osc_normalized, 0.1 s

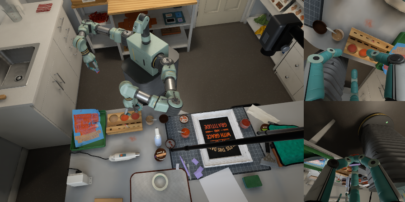R 367 -261 200, -3 34 -94, -91 38 17, 1, tips 0 -8 146, 7 1 146, -9 7 147. L 402 259 229, 0 0 -100, 96 27 0, 68, tips 0 41 144, 37 -21 145, -36 -21 145. Base. Camera 667 836 1280, -32 -43 -84, -73 68 -7

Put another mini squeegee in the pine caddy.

[0.000, 0.003, 0.001, 0.000, 0.000, 0.000, 1.00, 0.000, 0.000, 0.000, 0.000, 0.000, 0.000, 0.000, 0.000, 0.000, 0.001, 0.004, -0.002, 0.000, 0.000, 0.000, 0.04, 0.000, 0.000, 0.000, 0.000, 0.000, 0.000, 0.000, 0.000, 0.000, -0.127, 0.099, 0.015]
